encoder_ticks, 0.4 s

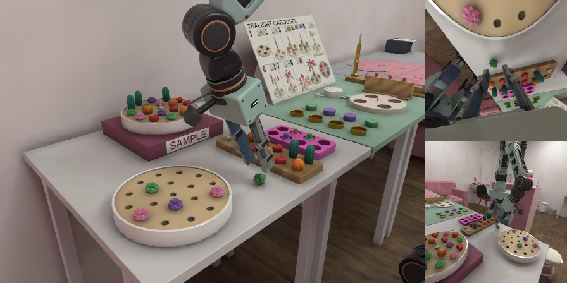R joints -38 50 14 90 -29 65 -24, 399 288 65, -1 -42 -91, 100 0 -1, 37. Torso joints 333. Camera 3 754 377, 68 -60 -41, -67 -74 -2
1617,2614,2203,3069,1721,2786,1780,37,333

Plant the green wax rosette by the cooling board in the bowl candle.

1510,2772,2155,2853,1691,3025,1798,37,333
